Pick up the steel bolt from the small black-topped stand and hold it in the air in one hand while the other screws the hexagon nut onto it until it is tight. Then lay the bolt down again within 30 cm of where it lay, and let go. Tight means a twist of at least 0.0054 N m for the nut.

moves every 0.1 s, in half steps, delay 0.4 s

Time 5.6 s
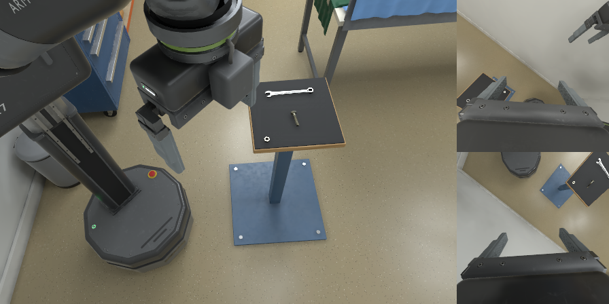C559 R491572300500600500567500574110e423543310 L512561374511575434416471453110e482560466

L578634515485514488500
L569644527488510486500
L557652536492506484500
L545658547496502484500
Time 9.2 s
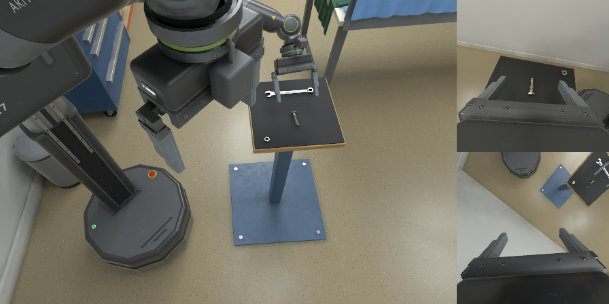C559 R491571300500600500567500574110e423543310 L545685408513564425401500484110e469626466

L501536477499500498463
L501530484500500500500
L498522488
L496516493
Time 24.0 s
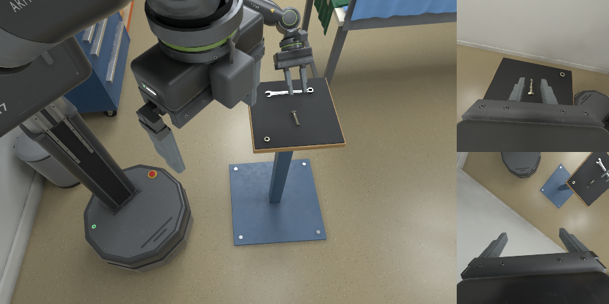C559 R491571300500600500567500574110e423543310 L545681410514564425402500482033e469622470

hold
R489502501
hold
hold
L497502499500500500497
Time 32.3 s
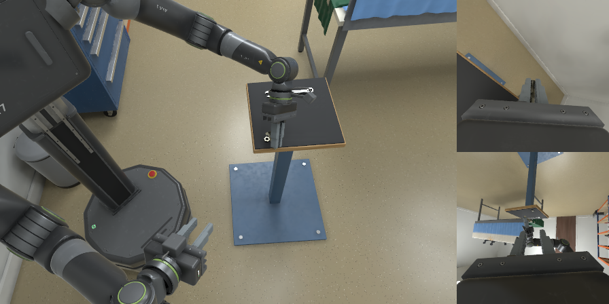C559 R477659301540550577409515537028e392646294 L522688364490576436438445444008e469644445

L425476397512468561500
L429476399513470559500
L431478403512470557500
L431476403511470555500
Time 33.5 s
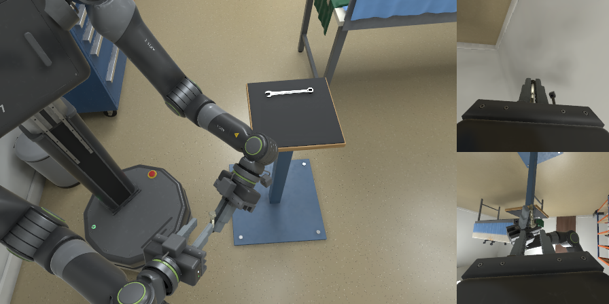C559 R477659300540550577409515537028e392647294 L481675302447549431558461429008e458658393

hold
hold
R497500504
R500504509
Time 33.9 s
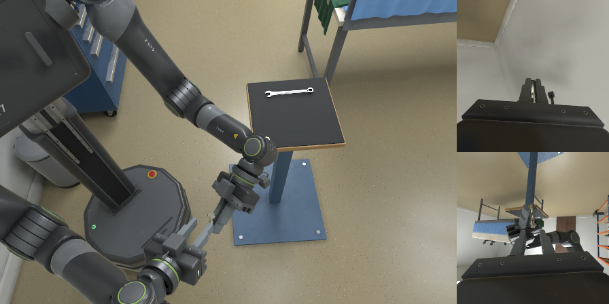C559 R477659301540550577409515537028e392647294 L480675302447548430559461429008e458658392

R508510519500498500500
R511516526
R511518530
R510518528
R507512521
R502506512
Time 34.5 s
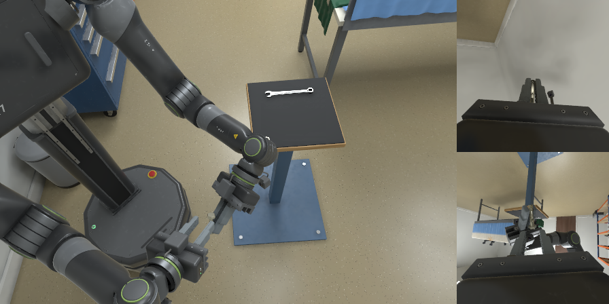C559 R478660303539550577408515537028e393647296 L480675301447549430559461429008e458658392

R500502504
hold
hold
R496498500500500500472
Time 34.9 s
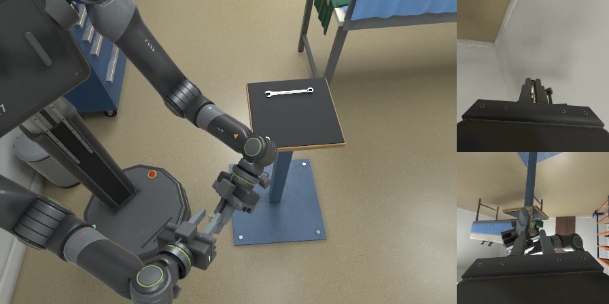C559 R481664308539550578408515536028e395647300 L480675302447548430559461429008e458658392

hold
hold
hold
hold
hold
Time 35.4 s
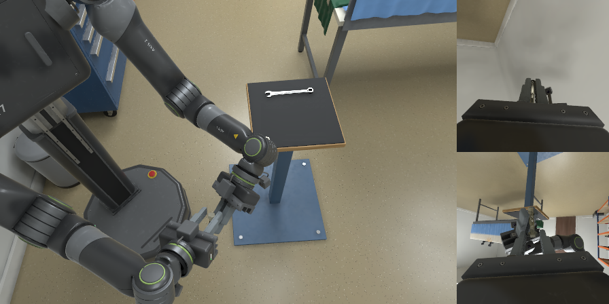C559 R481665309539550577408515536028e395647300 L480675302447549430559461429008e458658392

hold
hold
L498498501500500500518
hold
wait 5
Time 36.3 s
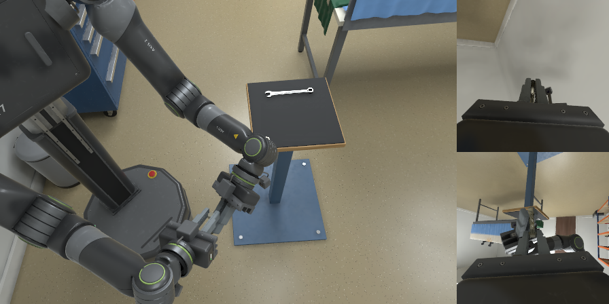C559 R481665309539550577408515537016e395647300 L480675302447548430559461429008e458658392

hold
L498498501
L503496505
L510492515
L522488529502500499500
L530490545505498497504
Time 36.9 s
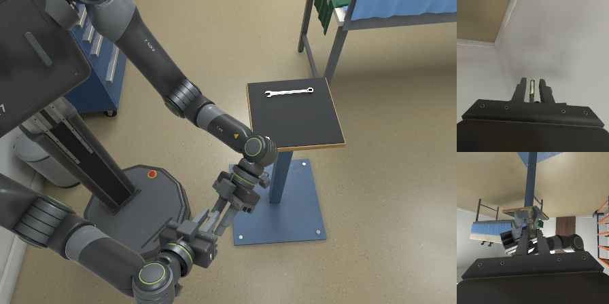C559 R481665309539550577408515537016e395647300 L481675302447548430559461429026e458658392

L538496559511496494500
R496498502501502502500 L542508580521494489500
R496498500502504504500 L545520598532490483500
R495498498505510513500 L547528611538488478500
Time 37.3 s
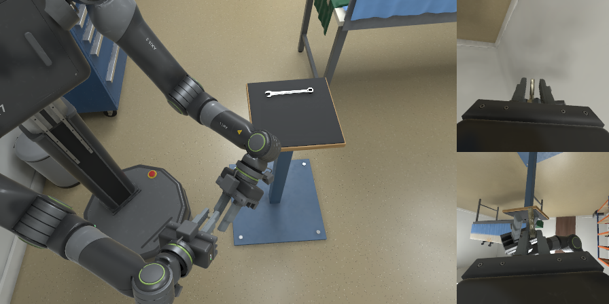C559 R481665309539550577408515537016e395647300 L484674305447549430559462429026e461657395

R493498495510520528500 L548532617543488475500
R489500492518528543500 L550532621546488476500
R488502490523536551500 L550532621544488477500
R489502488523542556500 L550532621544486477500
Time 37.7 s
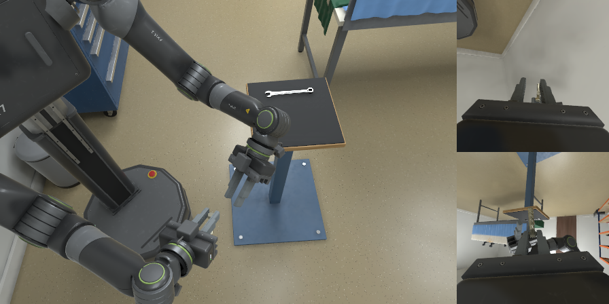C559 R481665309539550577408513538016e395647301 L494676322456564437560468426030e466656407

R490502489524542558500 L549530623546486476500
R488502490524544558500 L548526622544488477500
R488502490525546557500 L545524612541490479500
R488502490524544555500 L537520591534490482500
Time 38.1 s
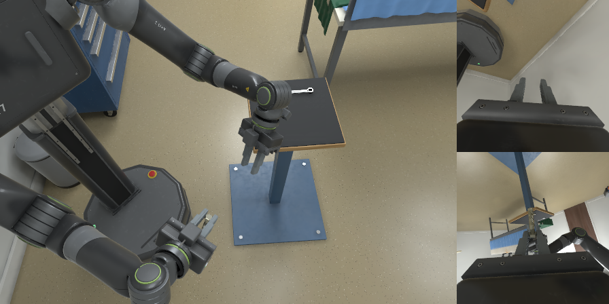C559 R480665307540553575419481556016e394648301 L505683349475588459562482424030e469653422

R490502489523542553500 L522512563523494488500
R490500489524544551500 L511506535514496493500
R488500490524548551500
R488502490523550553500
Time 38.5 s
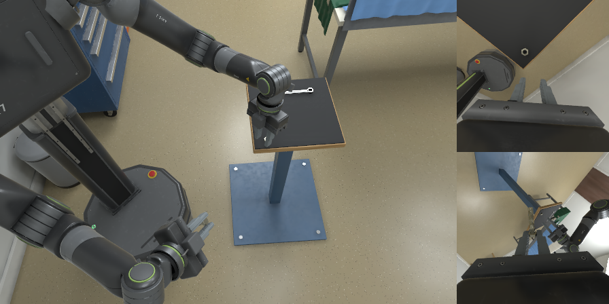C559 R478666305541557571459441570016e392649301 L516690376494599489568496427030e469650433

R488502490525550552500
R488502490525550552500
R490502489527550551500
R490500489526552550500
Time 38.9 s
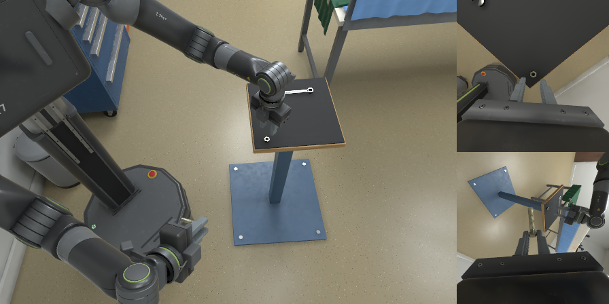C559 R476667303541561568512423562016e391650301 L520692385500600500570500429030e468649435

R487502489525554548500
R488502490525552548500
R491500491524550546500
R490500489522550542500 L498498501
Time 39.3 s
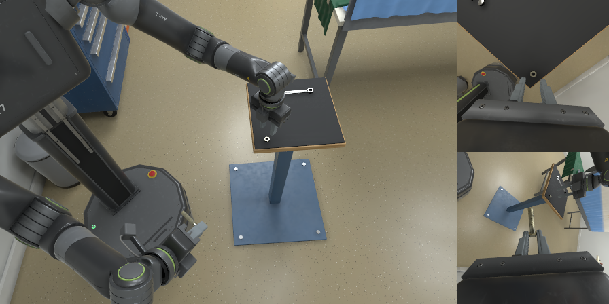C559 R475668300541565564562428533016e390650301 L520692385500600500570500429030e468649435

R488502490524552542500
R489502492522548538500
R492500493518538529500
R494498497510524519500
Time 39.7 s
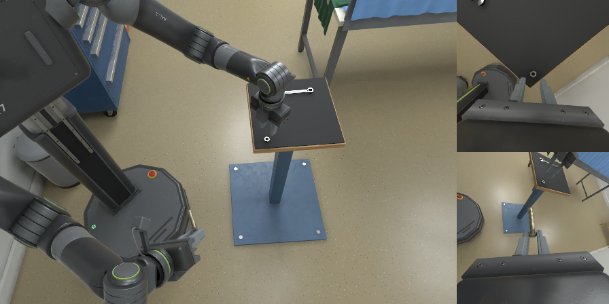C559 R473668298541568560589455490016e389651301 L520692385500600500570500429030e468649435

R496500497505510509500
R497498499
hold
hold
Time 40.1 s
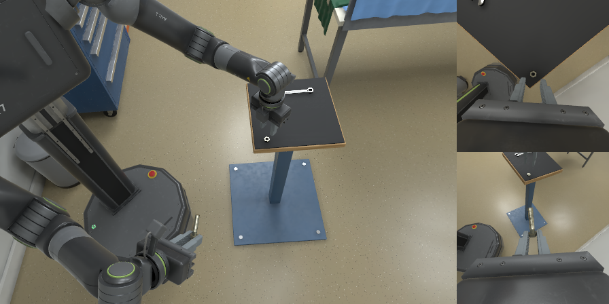C559 R471669296542571556587485454016e388652302 L520692385500600500570500429030e469649435

hold
hold
hold
L497502499499500498497
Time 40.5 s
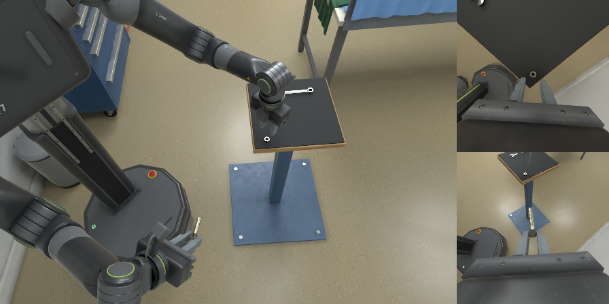C559 R471669296542571556586489450016e388652301 L520692385500600500570500429030e469649435

L497508499
L496518500
L496528500
L497538499
L498542496500502500500
L497534499
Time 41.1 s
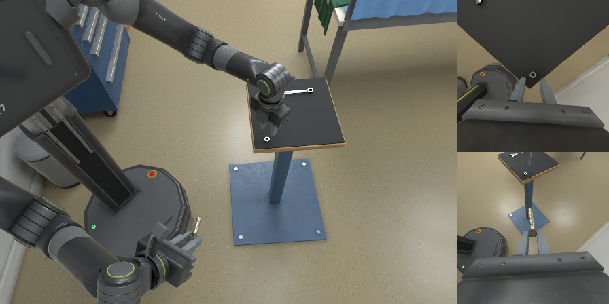C559 R471669296542571556586489450016e388652301 L520693385500600500570500429030e468650435

L497522499
L498514501
L498508501
L497504499
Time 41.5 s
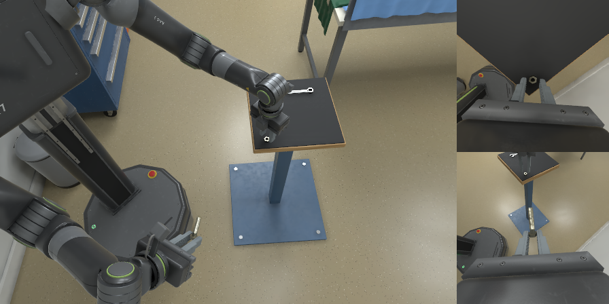C559 R471669296542572556586489450016e388652301 L520702384500600500570500428027e465652433

hold
hold
L498496501500500500473
hold
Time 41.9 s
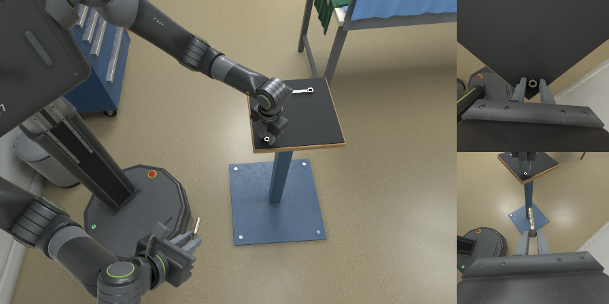C559 R471669296542571556586489450016e388652301 L520706384500600500570500428027e464654432

hold
L496498500
hold
hold
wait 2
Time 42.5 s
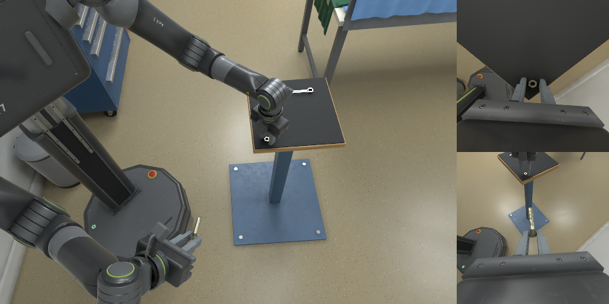C559 R471669296542571556586489450016e388652301 L520706384500600500570500428023e464654432

L497492499
L497484499
L496468497
L494452492498498501500
L483438475493496504500
L469430453487492509500
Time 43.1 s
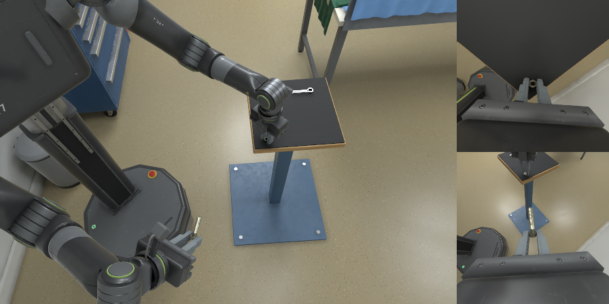C559 R471669296542571556586489450016e388652301 L520705384500600500570500428016e464654432

L458432434482490514500
L448436419479488516500
L442436406475486517500
L440434403473486521500
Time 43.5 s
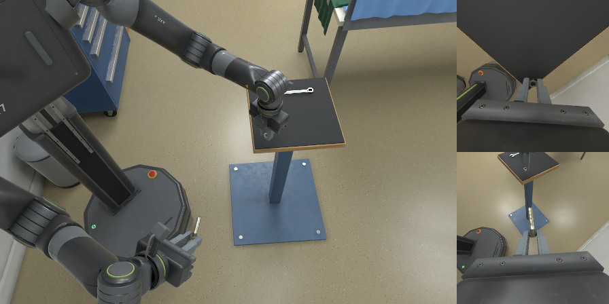C559 R471669296542571556586489450016e388652301 L518696382499600497571499429016e466652433

L441434405473486521500
L442436406474486518500
L441434405474486518500
L439432401472484519500
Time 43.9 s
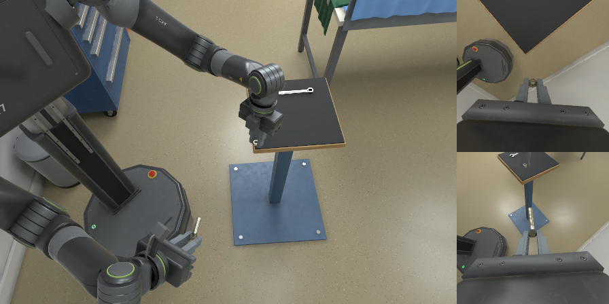C559 R471669296542571556586489450016e388652301 L508681364489598481577497437016e469651427

L439432401472484519500
L442432402474486518500
L446440411475488517500
L453456423481490515500
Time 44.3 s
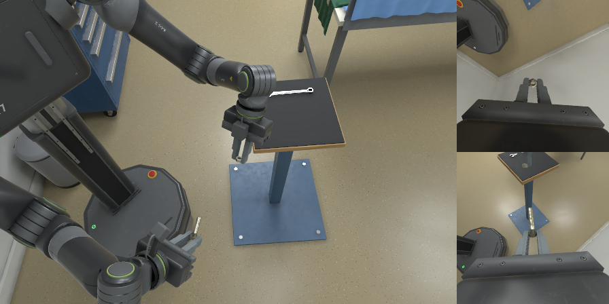C559 R471669296542571556586489450016e388652302 L496667343478589460584497446016e469653416

L462480436487492509500
L470502448491494505500
L480512466495498503500
L487514480
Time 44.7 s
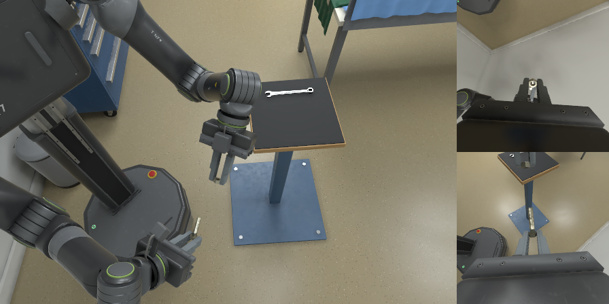C559 R471669296542571556586489450016e388652302 L483653322472576441590499457016e465656402

L494510492
hold
hold
hold
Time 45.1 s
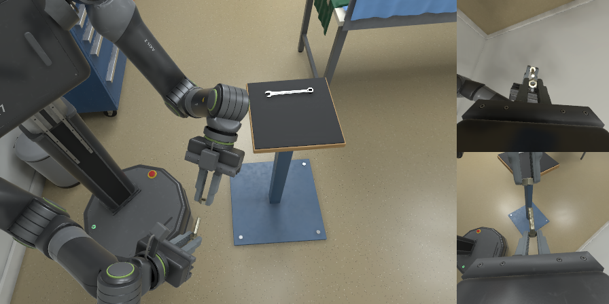C559 R471669296542571556586489450016e388652302 L477652310471570434592501460016e458658392

hold
hold
hold
L497500499
L496500497
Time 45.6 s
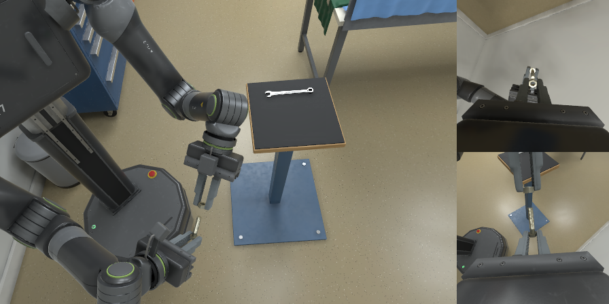C559 R471669296542571556586489450016e388652302 L477653309471570434592501460016e456659391

L495504494
L493506490501500502500
L492510489
L492510489
L493508490
L495506494
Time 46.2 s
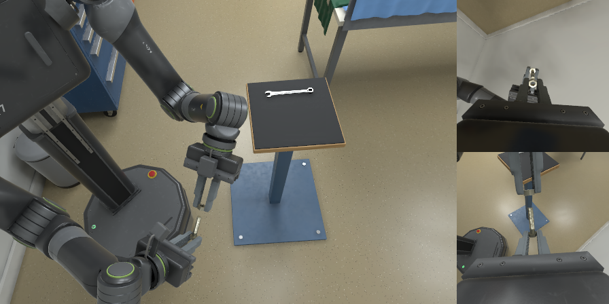C559 R471669296542571556586489450016e388652302 L476654308471569434592501460016e455659390

L495506496501498502500
L495504496
L495502498
L496500497
